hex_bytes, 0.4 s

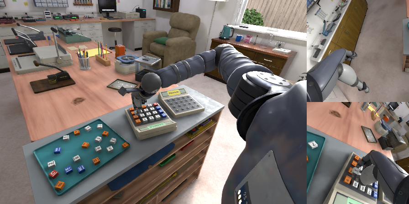R -50 457 614, 0 100 0, -41 0 91, 7, tips 15 31 124, 16 62 125, 7 45 63, -10 42 56, -22 42 51. L -258 240 -26, 0 100 0, 98 0 -19, 96, tips 15 12 123, 21 -106 124, 4 -106 125, -13 -107 122, -28 -104 102. Base. Camera 534, 3 55 84, 100 -6 0

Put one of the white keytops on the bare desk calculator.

59284D8047FB7FFBB3FFF800800800800800800800800800800800800800800800800800800800800800000800800800800800800800800800800800800800800800800800800
